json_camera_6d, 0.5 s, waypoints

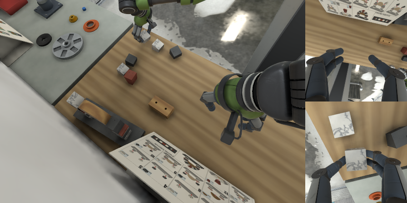R -42 -327 904, 0 43 90, -70 64 -31, 38, tips 0 -28 144, 12 28 146, -12 28 146. L 176 29 424, 20 31 93, -86 -41 32, 60, tips 0 39 145, 12 -38 146, -12 -38 147. Base. Camera 739, -13 -41 -91
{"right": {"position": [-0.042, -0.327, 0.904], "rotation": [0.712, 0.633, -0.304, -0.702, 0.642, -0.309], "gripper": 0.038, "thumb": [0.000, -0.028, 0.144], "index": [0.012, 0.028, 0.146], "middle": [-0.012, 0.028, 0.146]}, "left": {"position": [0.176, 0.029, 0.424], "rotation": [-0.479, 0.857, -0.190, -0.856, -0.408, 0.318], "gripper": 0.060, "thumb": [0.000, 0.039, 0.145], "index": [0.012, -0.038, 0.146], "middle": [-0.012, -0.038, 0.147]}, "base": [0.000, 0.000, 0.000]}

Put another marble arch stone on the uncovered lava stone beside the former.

{"right": {"position": [-0.071, -0.258, 0.836], "rotation": [0.211, 0.913, -0.350, -0.931, 0.079, -0.356], "gripper": 0.023, "thumb": [0.000, -0.007, 0.137], "index": [0.012, 0.010, 0.141], "middle": [-0.012, 0.010, 0.141]}, "left": {"position": [0.176, 0.029, 0.424], "rotation": [-0.479, 0.857, -0.189, -0.856, -0.408, 0.318], "gripper": 0.060, "thumb": [0.000, 0.039, 0.145], "index": [0.012, -0.038, 0.146], "middle": [-0.012, -0.038, 0.147]}, "base": [0.000, 0.000, 0.000]}
